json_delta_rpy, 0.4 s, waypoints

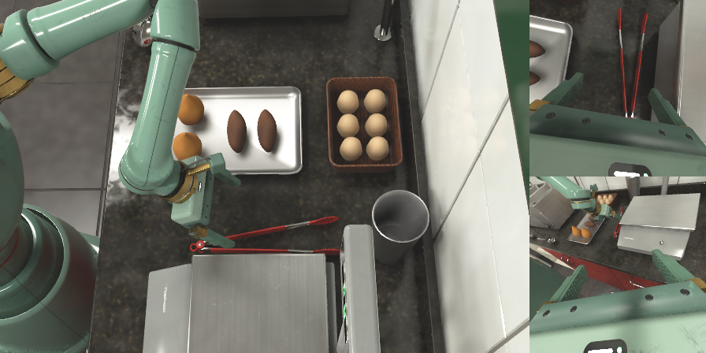R 389 -62 283, 18 85 -50, 97 -25 -6, 110. L 452 375 84, 44 37 -82, 66 -75 1, 110. Camera 869 120 1234, -33 27 -90, 70 71 -4

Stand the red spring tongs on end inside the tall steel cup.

{"right": {"position": {"x": -1.3, "y": 0.1, "z": 0.9}, "rotation": {"roll": 0.1, "pitch": -0.1, "yaw": 0.1}}, "left": {"position": {"x": 13.1, "y": 3.9, "z": -61.8}, "rotation": {"roll": 0.2, "pitch": 0.5, "yaw": 1.3}}}
